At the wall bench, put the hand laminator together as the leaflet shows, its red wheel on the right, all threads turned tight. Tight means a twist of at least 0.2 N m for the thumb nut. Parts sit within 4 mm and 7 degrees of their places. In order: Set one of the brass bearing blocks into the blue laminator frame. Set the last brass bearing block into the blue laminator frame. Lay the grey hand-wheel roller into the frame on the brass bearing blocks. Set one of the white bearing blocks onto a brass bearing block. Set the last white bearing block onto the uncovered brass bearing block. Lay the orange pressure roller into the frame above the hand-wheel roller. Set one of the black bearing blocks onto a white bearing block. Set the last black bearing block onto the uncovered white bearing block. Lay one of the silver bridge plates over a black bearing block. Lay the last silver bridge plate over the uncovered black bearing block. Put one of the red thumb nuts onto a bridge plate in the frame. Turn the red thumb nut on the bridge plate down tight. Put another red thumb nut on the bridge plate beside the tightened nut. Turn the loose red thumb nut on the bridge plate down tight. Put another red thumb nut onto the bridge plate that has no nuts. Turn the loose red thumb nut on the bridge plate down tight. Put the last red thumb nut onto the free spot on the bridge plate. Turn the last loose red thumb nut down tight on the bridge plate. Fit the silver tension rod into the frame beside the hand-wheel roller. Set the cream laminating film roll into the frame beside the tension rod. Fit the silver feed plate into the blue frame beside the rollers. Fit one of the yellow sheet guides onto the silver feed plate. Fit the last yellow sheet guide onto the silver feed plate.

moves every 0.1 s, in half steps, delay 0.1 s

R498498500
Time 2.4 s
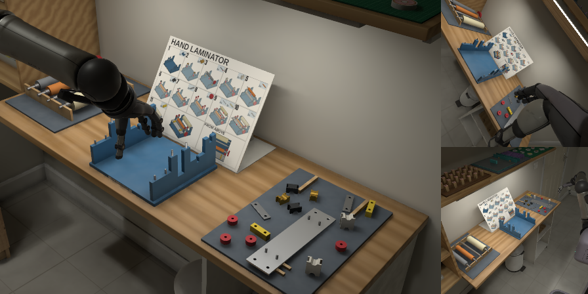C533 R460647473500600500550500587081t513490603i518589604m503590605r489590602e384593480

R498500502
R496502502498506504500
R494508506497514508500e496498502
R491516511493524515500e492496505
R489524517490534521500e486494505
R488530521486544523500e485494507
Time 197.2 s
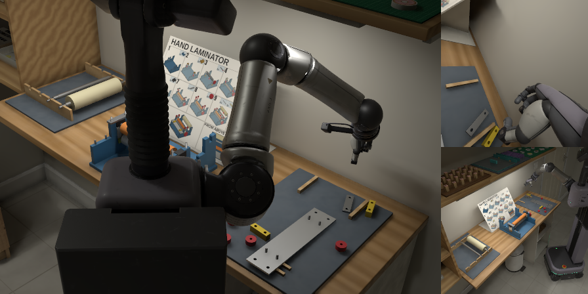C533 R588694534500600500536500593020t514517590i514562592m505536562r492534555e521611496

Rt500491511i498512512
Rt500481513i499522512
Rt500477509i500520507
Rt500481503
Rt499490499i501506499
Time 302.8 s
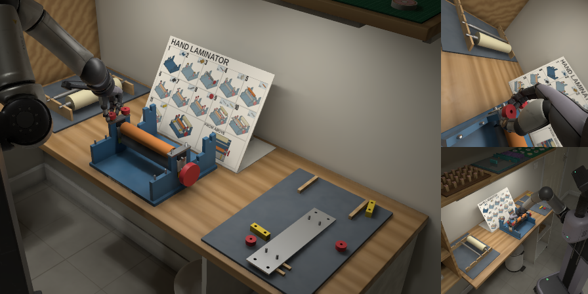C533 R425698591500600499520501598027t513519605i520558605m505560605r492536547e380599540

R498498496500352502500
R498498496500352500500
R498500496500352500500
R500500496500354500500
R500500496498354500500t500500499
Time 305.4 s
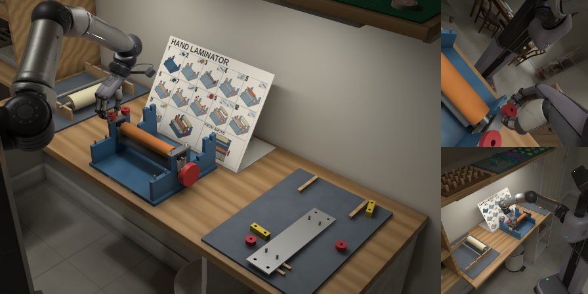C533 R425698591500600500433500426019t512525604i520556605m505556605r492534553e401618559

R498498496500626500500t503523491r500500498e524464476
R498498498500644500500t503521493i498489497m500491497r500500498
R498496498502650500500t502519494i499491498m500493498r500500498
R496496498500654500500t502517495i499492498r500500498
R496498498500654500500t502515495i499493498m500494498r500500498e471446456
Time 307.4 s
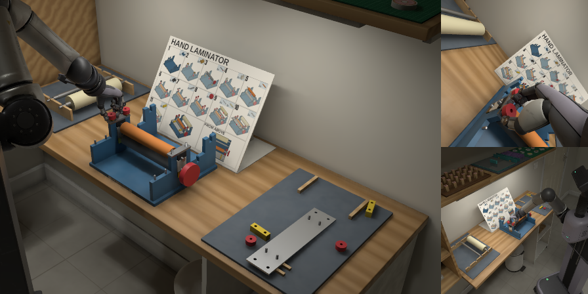C533 R425698591500600500568500573019t512523604i520555605m505555605r491537547e375600537

R498498500500488500500t501504499i500498499m500499499
R498498500500472500500t500499500i500501500m500501500
R498498500498434500500t500498500i500502500m500502500
R498498500498398500500t500497500i500503500m500503500e530506526
R498498498498372500500t500497500i500504500m500504500
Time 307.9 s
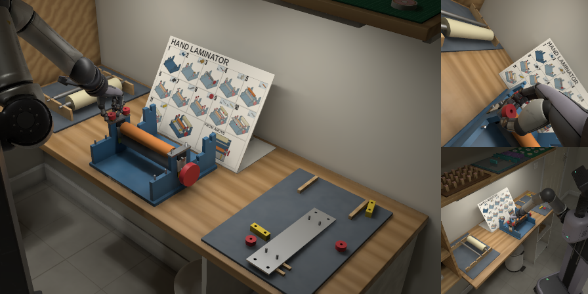C533 R425698591500600500552500585024t513520605i520557605m505557605r491537547e375600538

R500498498500360502500i500503500m500502500
R500500496500354502500i500501500
R500500496500352502500r500499503e602514542
R500500496500352502500
R500498496500354502500m500501500r500499504
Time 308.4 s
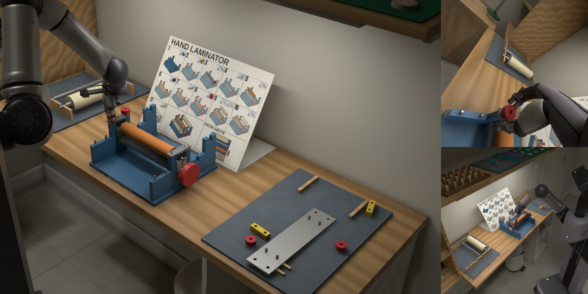C533 R425698591500600500462500592029t513518605i520560605m505559605r491536548e391601544

R500498496500354502500r501499503
R500498494500354500500
R500498494500352500500i500501500r500499503
R500500496498352500500m501500500r500499503
R500500496498354500500
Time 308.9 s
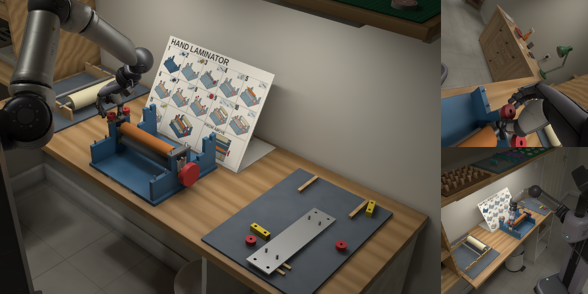C533 R425698591500600501402500519030t513518605i520560605m505560605r492534553e403608552

R500500498498354500500t500501500e500548532
R498498498498354500500r500500501
R498498498500360500500
R498498498500398500500
R498498498500440500500
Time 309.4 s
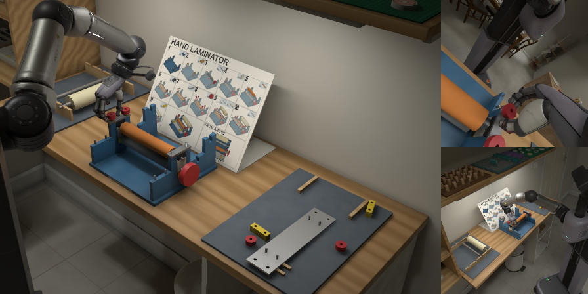C533 R425699591500600500429500429030t513518605i520561605m506560605r492534555e402617559

hold
hold
R500498498
hold
Rt500505500i500496500m500496500
R498498498500502500500i500495500
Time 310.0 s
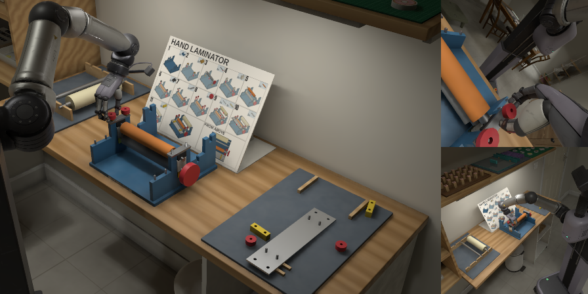C533 R425698591500600500443500418030t513518605i520561605m506560605r492534555e400618559

Rt500505500m500496500
R500498498500506500500t500507498i499498499
R500498498500508500500t502522492i498491497m499491496r500500498
R500498498500516500500t504534484i497484494m499485493
R498498496500526500500i498483494m499484492r500500497
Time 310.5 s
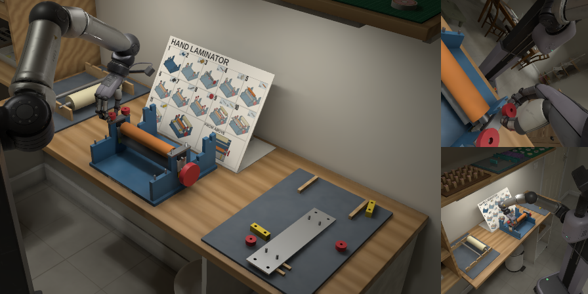C533 R425698591500600500441500419021t513523604i520557605m505557605r492534555e400618559

R498498496500546500500t504532485i498482494
R496496496500568500500t504531485m500484493r500500498
R498496496500600500500t504529487i497485495m500486495r500500498e527474484
R498496496500626500500t503526489i498487496m499488496r500500498
R498498496500644500500t503523491i498489497m499490496r500500498
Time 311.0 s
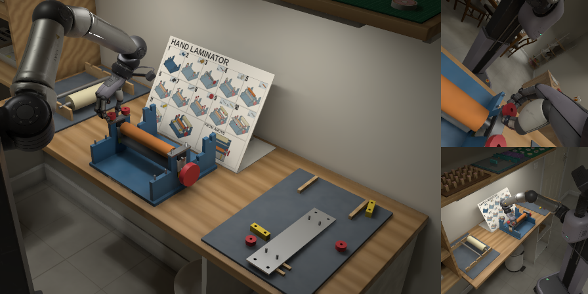C533 R425699591500600500418500443019t512524604i521555605m506556604r492534552e402617558

R496498498500650500500t503520493i498491498m499492497r500500498
R496498498500654500500t503517494i498493498m500493497r500501498e487446459
R496496500500654500500t503515495i498494498m500494498r500501498
R496498500502656500500t503513496i499495498m500495498
R498496500500654498500t503515496r500501499
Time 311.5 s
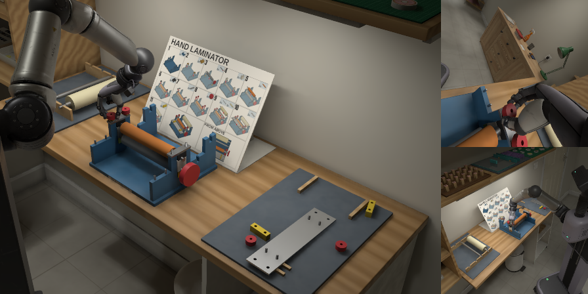C533 R425699591500600500407500537020t512523604i520555605m505555604r492535548e402607552

R498496500500654498500t503520493i499492498m500493497r500501499
R498496500500654498500t503525491i499490498m500491497
R498498498502656498500t504527490i498489497m500490496
R498498498502656498500
R498498498502656498500t504525491i498491497m500492497
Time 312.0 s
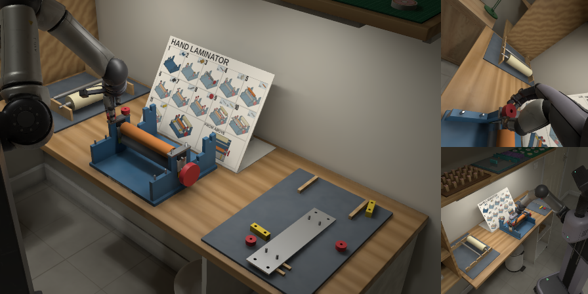C533 R425699591500600500484500599019t512523604i520554605m505554604r492536547e387601544

R498498498500648500500t504522492i499492497m500493497
R498496498502608500500t504520494i499493498m500494498
R498496498500564498500t503518495i499494498
R498496500500526498500t503517495
Rt503516495m500494498
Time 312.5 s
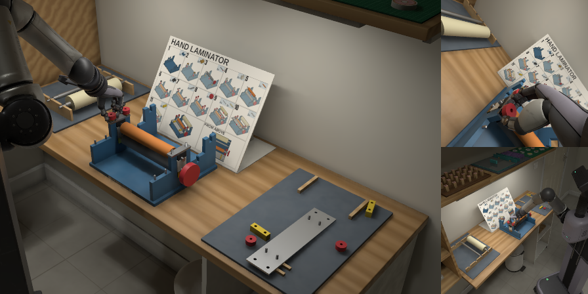C533 R425699590499600500565500576020t512524604i520556605m505556605r492536547e376600537

Rt503515495i499494498
hold
R498498500500498500500t502512497i499495499m500495498
R498498500500488500500t501504499i500498499m500498499
R498498500500472500500t500499500i500501500m500501500
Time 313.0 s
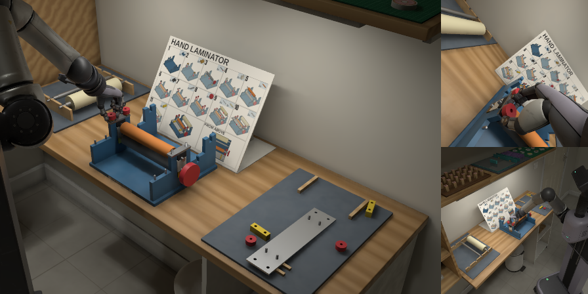C533 R425698591500600500567500574020t512523604i520556605m506556605r492536547e376599537

R498498500500434500500t500498500i500502500m500502500e497512516
R498498500500398500500t500497500i500504500m500504500
R498498498500372500500
R500500498500360500500i500501500
R500500498500354502500
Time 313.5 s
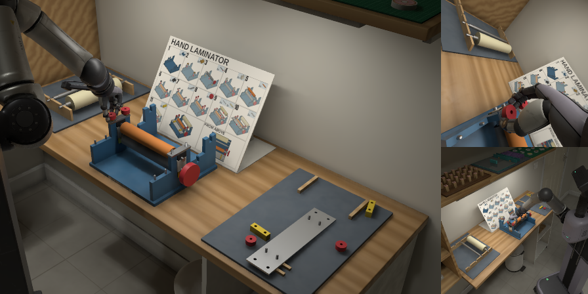C533 R425698591500600499520501598028t513519605i520560605m506560605r492536547e378601540

R500500496500352502500t500499500r500499502
R500498496500352502500
R500498496500354502500i500501500
R500498496500354500500
R500500494500354500500r500500502
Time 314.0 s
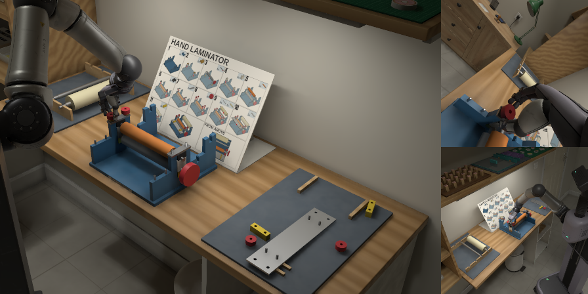C533 R425698591500600500429500571029t513518605i520559605m506560605r492535549e397603548

R500500496500352500500r500499504
R500500496498354500500r500499504
R500498496498354500500r500499504
R498498496498354500500r500500503
R498498498498354500500
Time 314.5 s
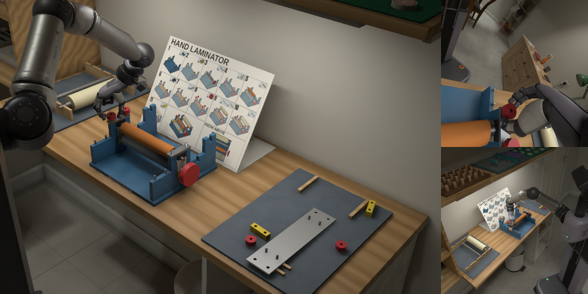C533 R425699591500600501402500479030t513518605i520560605m506560605r492534554e404612556

R498498498498360500500
R498498500498398500500
R498498498500440500500
hold
R500498498500492500500
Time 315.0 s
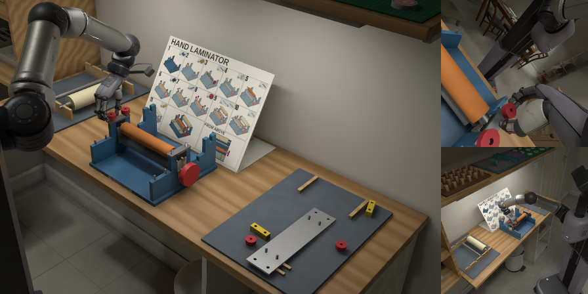C533 R425699591500600500441500419030t513518605i520560605m506560605r492534555e399619560

R500498498
hold
hold
Rt500505500i500497500m500496500
R498498496500502500500i500496500
R498498498500506500500t500505500m500496500
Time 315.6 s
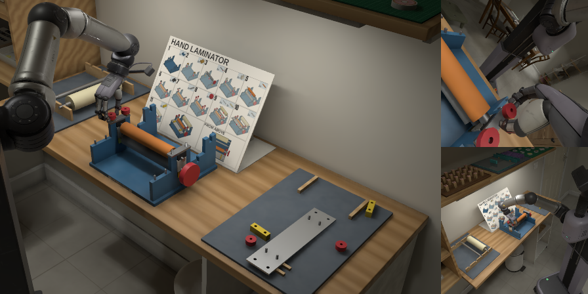C533 R425699591500600500443500418028t513519605i520559605m506559605r492534555e399619560

R498498498500508500500t500501500i500496500m500499500e510494497
R498498498502516500500t501515496i499495499m499494498r500500499
R500498498502526500500t503529488i498488496m499487494r500500497
R498498498502546500500t504536482i497484494m499483492
R498498498500568500500t504532484m500485493
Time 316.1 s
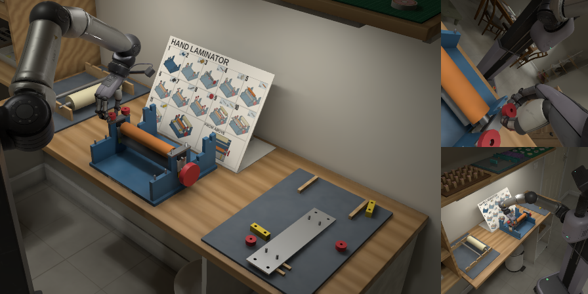C533 R425699591500600500437500422020t513524604i520556605m505556605r492534554e400618559

R498498496500600500500t504531486r500500498
R496498496500626500500t504529487i498485495m500486494r500500498
R498498496500644500500t503526489i498487496m499487495r500500498
R496498498500652500500t503523491i499490497m499489496r500500498e501450464
R496496498500654500500t503520493i499491497m499491497r500500498
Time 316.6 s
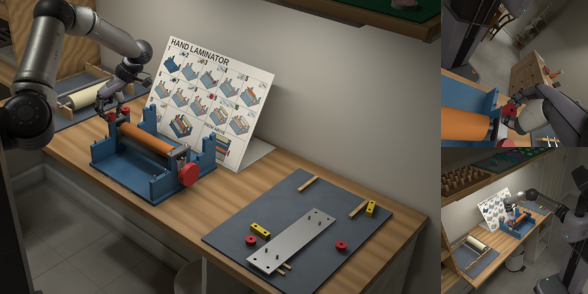C533 R425699591500600500403500476019t512524604i520555605m505555604r492534551e403614557

R496496498500654500500t503518495i499493498m500493498r500501498
R496498500500656500500t503516495r500501498
R498498500500656500500t503515495i498495498m500494498
R498498500500656500500t503515496i499495499m500495498r500501499
R498498498500656498500t502516495
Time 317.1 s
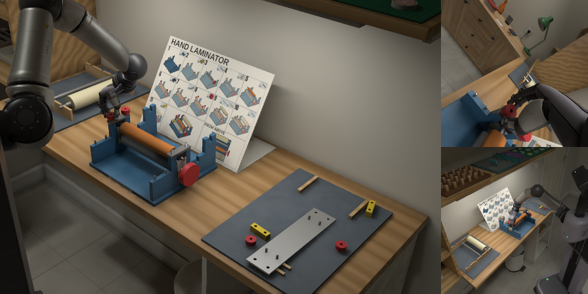C533 R425699591500600500430500571020t512522604i520555604m505554605r492535548e398604549

R498498498500656498500t503523492i499492498m500492497
R498498498502656498500t503524492e396490454
R498498500502656498500e422486452
R498496498502648498500t504522493
R498496498500610500500t504521493
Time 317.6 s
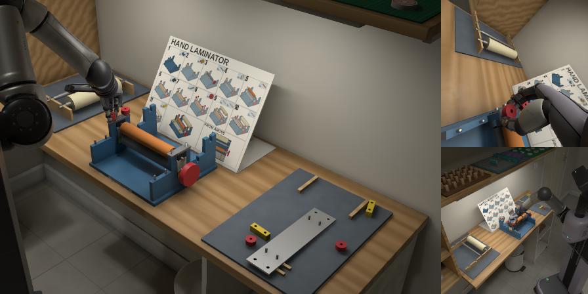C533 R425699591500600500526500597019t511523604i520554605m505555605r492536547e379601541

Rt504520494i498493498m500493497
Rt504518494i498494498
Rt504517495m500494498
hold
hold
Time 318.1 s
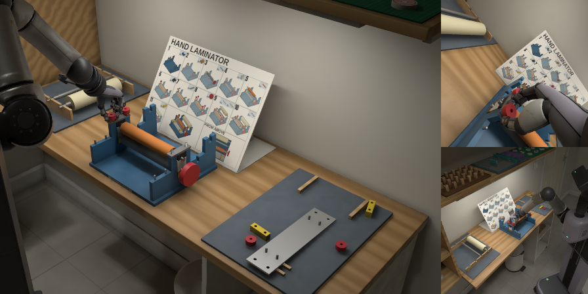C533 R425699591499600500567500574020t512523604i520555605m505555605r492536547e377599537

Rt503518494i499493498m500493497
hold
R498498500500494498500t502509498i500496499m500496499
R498498500500484500500t500499500i499500500m500500501
R498498500500454500500t500498500i500502500m500502500
R498498500500416500500t500498500i500503500m500503500e523504518
R498500498500384500500t500498500i500504500m500504500
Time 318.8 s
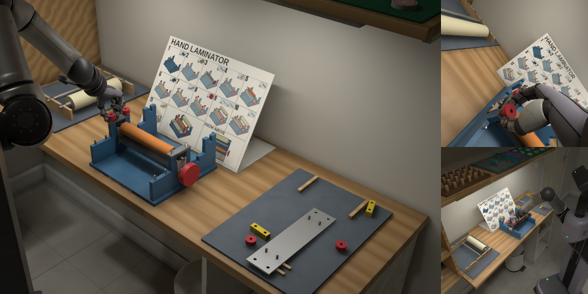C533 R425699591500600500562500579023t512521605i519556605m505556606r492536547e377599538

R500500498500364500500i500502500m500503500
R500500496500356502500t500499500
R500498496500354502500i500499500
R500498496500354502500
R500498496500354500500
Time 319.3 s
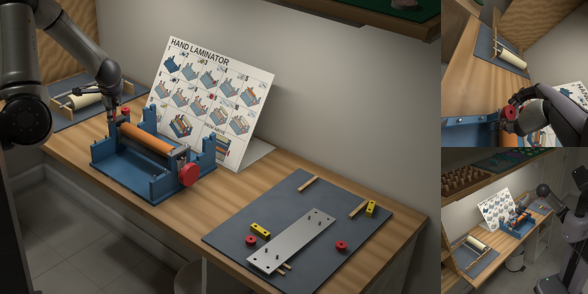C533 R425699591500600500481500598029t513518605i520559605m505560605r492536547e391599543

R500500496500352500500
R500500496498352500500
R500500496498352500500r500500501
R500500496498354500500
R500498496498354500500i500501500r500499504
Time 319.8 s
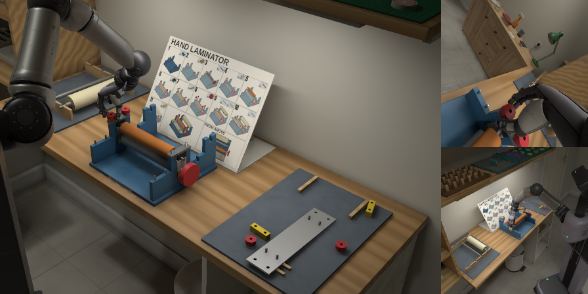C533 R425699591500600500407500537029t513518605i520558605m505560605r492536547e404606551

R500498496498354500500r500499504
R500498496498354500500i500502500r500499505
R498500496498354500500r500499504
R498498498498378500500r500499503e458538523
R498498498498420500500
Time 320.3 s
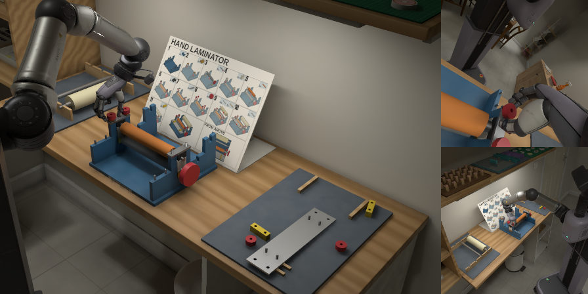C533 R425699591500600500418500443030t513518605i520560605m505560605r492534553e404616558

R498498498500460502500r500500501
Rr500500501
hold
hold
hold
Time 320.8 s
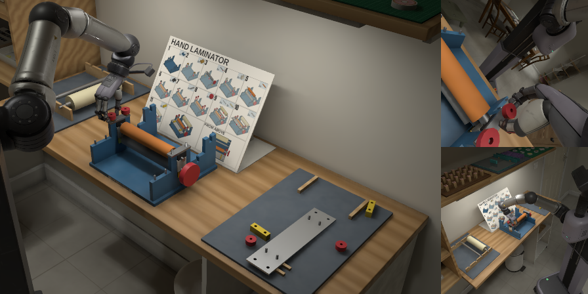C533 R425699591500600500443500418030t513518605i520560605m505560605r492534555e400619560

Rt500506500i500496500m500495500
R498498498500502498500
R500498498500504498500i500496500m500495500
R500498498500508498500t500501500m500499500
R500498498500516500500t501515496i499494499m500493497r500500499
R500498498500526500500t503528489i499488497m499486494r500500497
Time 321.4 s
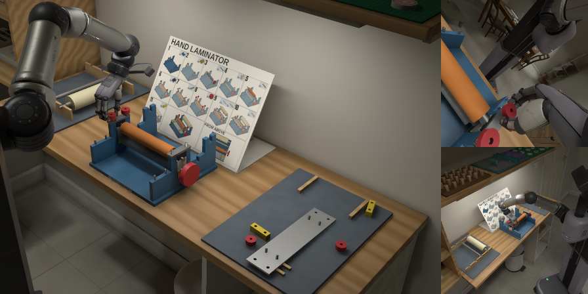C533 R425699591500600500441500419023t513521605i520557605m505557606r492534555e400619560

R500498498500546500500t504533485i498486495m499484492
R498498496500570500500t503528488i498487496m500486494
R498498496500600500500t503521493i498489497m500489496r500500498
R498498496502626500500t502516495i499492498m500491497r500500498
R498498498502642500500i499493498r500500498
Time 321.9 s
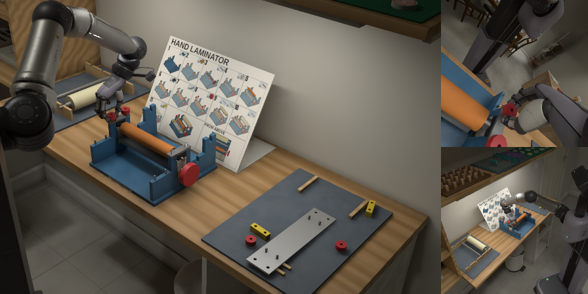C533 R425699591500600500418500443019t512524604i520556605m505555605r492534552e402617559

R498498498500650500500t502513496i499495498m500494498r500500498
R496498498500654500500t502512497i499496499r500500498e487446461
R498498498500654500500r500501498
R498496498500656500500t502517495i499494498m500493497r500501498
R498498498500654500500t502519494i499493498m500492497
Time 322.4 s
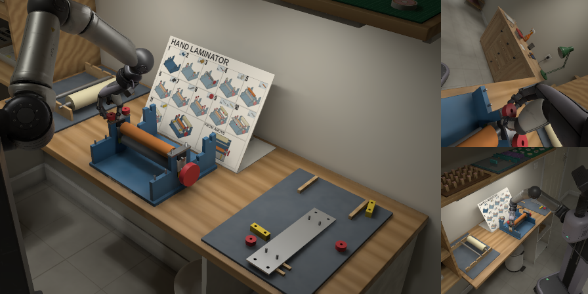C533 R425699591500600500407500537020t512522605i520556605m505555605r492534549e401608552

R498498500500654500500t502518494r500501499
R498498500500654500500t503519494r500501499
R498498500500654498500
R498498500502656498500t503520493r500501499
R498498500502656498500e418488450
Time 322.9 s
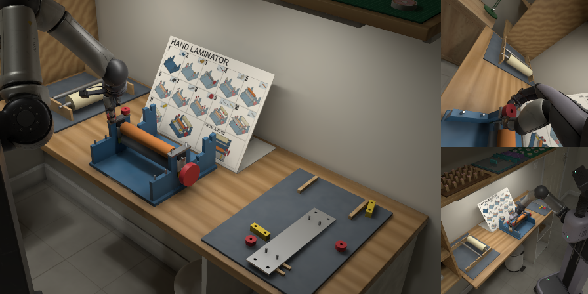C533 R425699591499600499484501599020t512523605i520555605m505554605r492536547e387602545

R498496498502648498500
R498496498502608500500
R498496498500562500500t504521493i499492498m500491497
hold
Rt503517495i499493498m500492497
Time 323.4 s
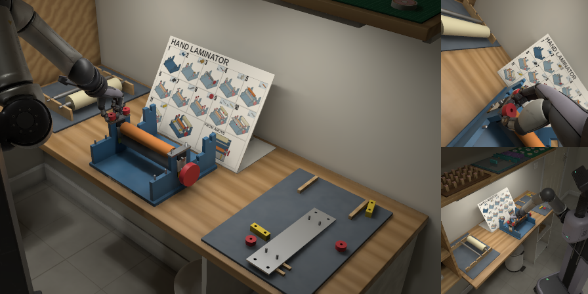C533 R425699591500600500565500576020t512523604i520556605m505555605r492536547e376600537

Rt502514497i499495499m500494498
Rt502513497
R496498500t501510497i499496499m500496498
R498498500500488500500t501504499i500499499m500498499
R498498500500472500500t500499500i500501500m500501500
R498498500500434500500t500498500i500502500m500502500
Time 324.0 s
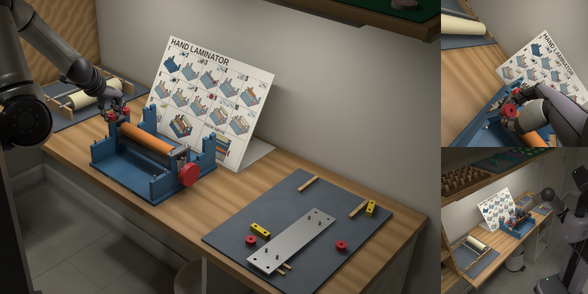C533 R425699591500600500567500574021t512522605i520556605m505555605r492536547e376599537

R498498500500400500500t500497500i500503500m500503500
R498500500500372500500i500503500m500503500e563502533
R500500498500360500500t500498499i500501500
R500500496500354500500
R498498496500354502500
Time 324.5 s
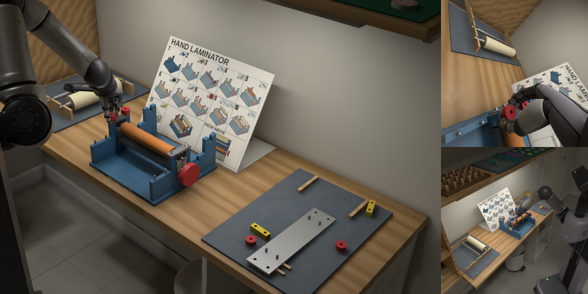C533 R425699591500600500520500598028t513519605i520559605m505559605r492536547e384600541

R498498496500352502500
R498498496500352502500i500501500m500501500r500499502
R500500494500352500500
R500500494498354500500r500499502
R500500494498354500500
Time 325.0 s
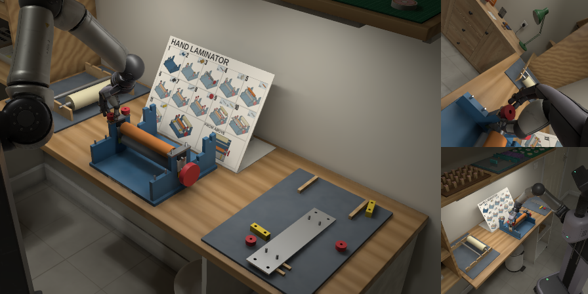C533 R425699591500600501422500563030t513517604i520559605m505560606r492536548e401604549

R500498496498354500500r500499503
R500498496498354500500t500501501r500499504
R500498498498354500500r500499505
R500500498498354500500r500499504
R498500498500360500500
